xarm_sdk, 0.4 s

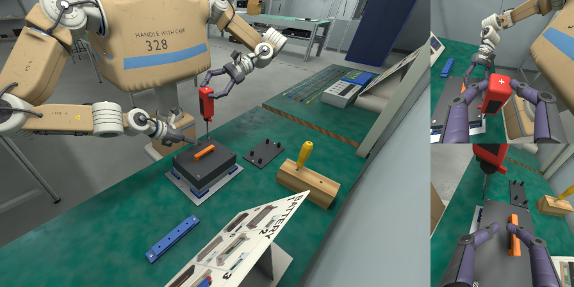R 305 -80 136, 20 77 -61, 95 0 31, 10, tips 0 -12 146, 0 15 147. L 261 14 300, -30 -88 -38, -92 16 36, 35, tips 0 21 144, 0 -30 146. Base. Camera 738 -422 578, -55 55 -63, 70 71 2
right.set_servo_cartesian([304.8, -80.3, 135.9, 153.3, -46.8, 110.3])
right.set_gripper_position(70)
right.move_thumb(0.0, -12.2, 146.1)
right.move_index(0.0, 14.7, 146.9)
left.set_servo_cartesian([261.0, 13.9, 300.2, 136.3, -58.7, -60.5])
left.set_gripper_position(236)
left.move_thumb(0.0, 21.2, 144.3)
left.move_index(0.0, -30.5, 146.4)
base.move(0.0, 0.0, 0.0)

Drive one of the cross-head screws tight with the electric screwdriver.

right.set_servo_cartesian([306.8, -80.6, 135.2, 153.4, -46.9, 110.2])
right.set_gripper_position(20)
right.move_thumb(0.0, -7.1, 145.2)
right.move_index(0.0, 10.9, 145.7)
left.set_servo_cartesian([263.3, 13.9, 298.8, 133.1, -56.7, -57.8])
left.set_gripper_position(138)
left.move_thumb(0.0, -6.1, 131.3)
left.move_index(0.0, 13.8, 127.4)
base.move(0.2, -0.1, 0.0)
